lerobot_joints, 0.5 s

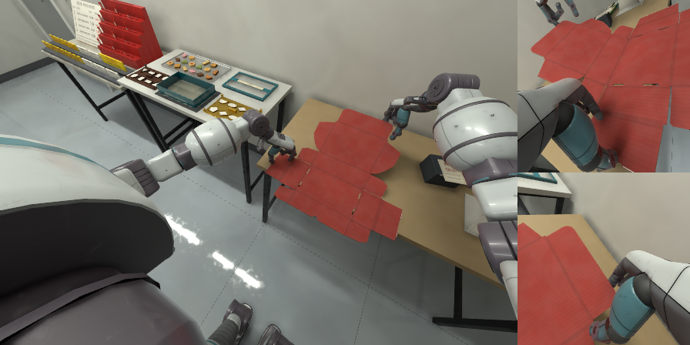R joints 76 17 -48 57 50 -68 -3, 927 -105 173, -10 -7 -99, 87 47 -12, 41, tips 21 16 153, 21 101 154, 8 54 93. L joints 36 42 -30 96 61 -60 -24, 667 242 23, 1 0 -100, -68 73 -1, 40, tips 21 -16 153, 21 -99 155, 8 -54 93. Torso joints 534. Base. Camera 131 37 720, 49 30 -82, 52 -85 0
{"right_j1.pos": 75.9, "right_j2.pos": 17.4, "right_j3.pos": -48.3, "right_j4.pos": 56.7, "right_j5.pos": 50.0, "right_j6.pos": -68.3, "right_j7.pos": -3.0, "right_grip.pos": 34, "right_thumb_x.pos": 21.4, "right_thumb_y.pos": 16.4, "right_thumb_z.pos": 153.1, "right_index_x.pos": 20.9, "right_index_y.pos": 100.7, "right_index_z.pos": 154.4, "right_middle_x.pos": 8.4, "right_middle_y.pos": 54.3, "right_middle_z.pos": 93.0, "left_j1.pos": 36.1, "left_j2.pos": 41.8, "left_j3.pos": -30.4, "left_j4.pos": 95.9, "left_j5.pos": 60.5, "left_j6.pos": -59.5, "left_j7.pos": -24.1, "left_grip.pos": 33, "left_thumb_x.pos": 20.8, "left_thumb_y.pos": -16.4, "left_thumb_z.pos": 152.8, "left_index_x.pos": 21.1, "left_index_y.pos": -98.8, "left_index_z.pos": 154.5, "left_middle_x.pos": 8.2, "left_middle_y.pos": -54.4, "left_middle_z.pos": 93.0, "t1.pos": 533.9, "forward.pos": 0.0, "left.pos": 0.0, "turn_left.pos": 0.0}

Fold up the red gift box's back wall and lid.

{"right_j1.pos": 77.5, "right_j2.pos": 22.8, "right_j3.pos": -47.6, "right_j4.pos": 66.8, "right_j5.pos": 63.2, "right_j6.pos": -79.0, "right_j7.pos": -20.9, "right_grip.pos": 33, "right_thumb_x.pos": 21.3, "right_thumb_y.pos": 16.3, "right_thumb_z.pos": 153.1, "right_index_x.pos": 21.0, "right_index_y.pos": 97.4, "right_index_z.pos": 154.4, "right_middle_x.pos": 8.4, "right_middle_y.pos": 54.8, "right_middle_z.pos": 93.0, "left_j1.pos": 35.9, "left_j2.pos": 41.4, "left_j3.pos": -30.8, "left_j4.pos": 95.3, "left_j5.pos": 59.9, "left_j6.pos": -59.2, "left_j7.pos": -24.1, "left_grip.pos": 34, "left_thumb_x.pos": 24.2, "left_thumb_y.pos": -15.8, "left_thumb_z.pos": 153.5, "left_index_x.pos": 20.9, "left_index_y.pos": -98.8, "left_index_z.pos": 154.9, "left_middle_x.pos": 8.7, "left_middle_y.pos": -54.4, "left_middle_z.pos": 93.2, "t1.pos": 532.8, "forward.pos": -0.1, "left.pos": 0.1, "turn_left.pos": 0.0}
